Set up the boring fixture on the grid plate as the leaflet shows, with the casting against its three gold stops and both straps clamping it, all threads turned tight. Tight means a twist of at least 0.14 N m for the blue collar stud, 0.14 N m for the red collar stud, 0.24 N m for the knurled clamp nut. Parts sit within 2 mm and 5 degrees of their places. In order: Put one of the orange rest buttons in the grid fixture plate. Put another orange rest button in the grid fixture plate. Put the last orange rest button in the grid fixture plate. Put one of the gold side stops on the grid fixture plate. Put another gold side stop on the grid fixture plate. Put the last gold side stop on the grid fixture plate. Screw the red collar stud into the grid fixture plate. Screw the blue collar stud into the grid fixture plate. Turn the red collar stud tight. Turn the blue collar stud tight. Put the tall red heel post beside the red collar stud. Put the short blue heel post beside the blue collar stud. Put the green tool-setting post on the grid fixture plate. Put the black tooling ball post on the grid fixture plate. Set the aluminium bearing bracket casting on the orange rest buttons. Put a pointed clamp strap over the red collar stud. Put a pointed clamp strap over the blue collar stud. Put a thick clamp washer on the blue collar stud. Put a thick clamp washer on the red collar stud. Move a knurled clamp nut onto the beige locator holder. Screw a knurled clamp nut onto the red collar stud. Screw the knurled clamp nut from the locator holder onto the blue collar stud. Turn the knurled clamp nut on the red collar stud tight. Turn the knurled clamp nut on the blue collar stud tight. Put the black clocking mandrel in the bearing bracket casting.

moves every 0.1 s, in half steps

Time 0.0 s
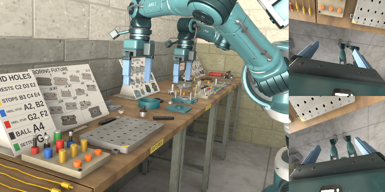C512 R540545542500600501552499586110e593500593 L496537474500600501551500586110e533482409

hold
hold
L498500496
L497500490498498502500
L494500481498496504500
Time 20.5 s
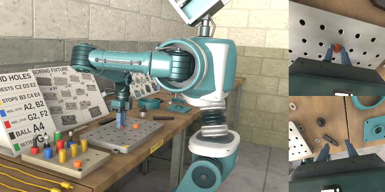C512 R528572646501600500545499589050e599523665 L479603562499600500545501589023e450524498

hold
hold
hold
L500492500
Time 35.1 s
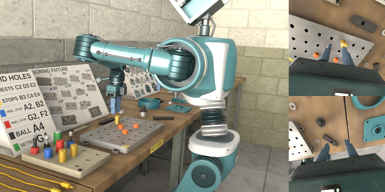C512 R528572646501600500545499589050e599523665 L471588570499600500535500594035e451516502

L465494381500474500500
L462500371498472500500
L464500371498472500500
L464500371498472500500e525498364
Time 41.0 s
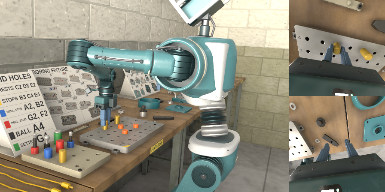C512 R528572646501600500545499589050e599523665 L462599556499600500545500589024e449520486

L500502500
hold
hold
L500500500
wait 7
L500500500500500500511
hold
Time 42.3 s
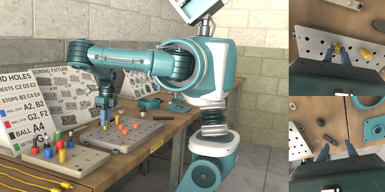C512 R528572646501600500545499589050e599523665 L462599556499600500545500589028e449520486

hold
hold
L500496500
L500484500
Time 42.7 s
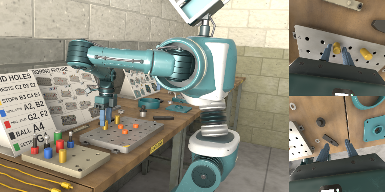C512 R528572646501600500545499589050e599523665 L462598556499600500545500589035e449520486

L498468496
L493450475
L486444446
L476462409
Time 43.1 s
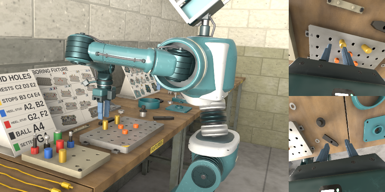C512 R528572646501600500545499589050e599523665 L460588549499600500545500589035e450515479

L468486384e527492378
L466500370e540504370
L466502370e555508369
L466502370e566512374
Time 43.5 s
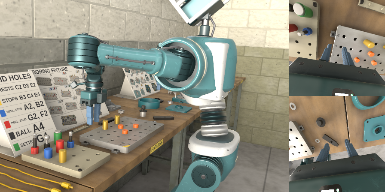C512 R528572646501600500545499589050e599523665 L453588522499600501545500589035e458515452

L464500369
L462498369
L464502369
L464502371
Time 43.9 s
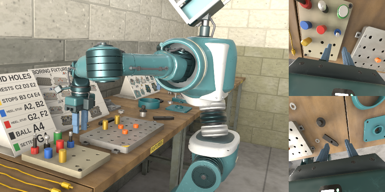C512 R528572646501600500545499589050e599523665 L446588496499600501545499589035e475521430

L464500369
L467500376
L472504392
L481518436
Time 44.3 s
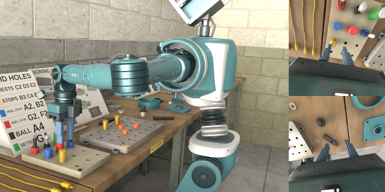C512 R528572646501600500545499589050e599523665 L439588472499600501545499589035e492526418

L493528473
L498522496498500500500
hold
hold
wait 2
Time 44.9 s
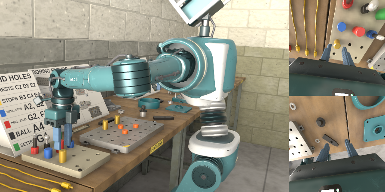C512 R528572646501600500545499589050e599523665 L439592470500600500545500589035e493526418

L500508502
L500518502
L498528500
L498534500
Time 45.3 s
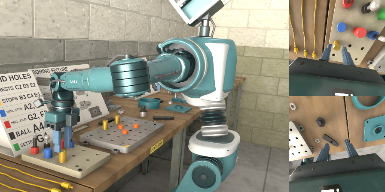C512 R528572646501600500545499589050e599523665 L439594471500600500545500589035e492526418

L500530500
L502520500500500500480
L500508500
L500504500
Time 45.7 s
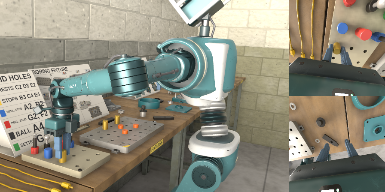C512 R528572646501600500545499589050e599523665 L439600471500600500545500589024e491526419

hold
L500498500
L500486500
L502468504
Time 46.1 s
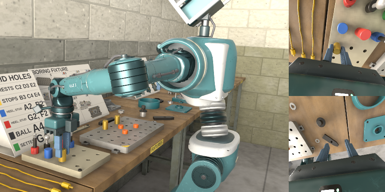C512 R528572646501600500545499589050e599523665 L439599471500600500545500589024e491526419

L511448527
L522440555
L535458588
L546484612e439480540
